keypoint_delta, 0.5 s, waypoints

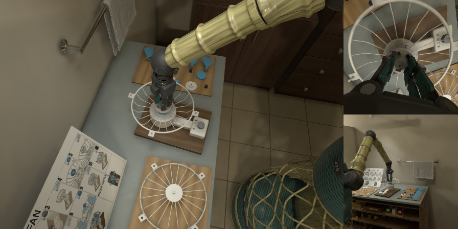R -4 776 512, 0 100 0, 61 0 -79, 29. Base. Camera 939, 3 86 50, 100 -4 0

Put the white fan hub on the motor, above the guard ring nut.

R501503500491499511507499489 B500500500
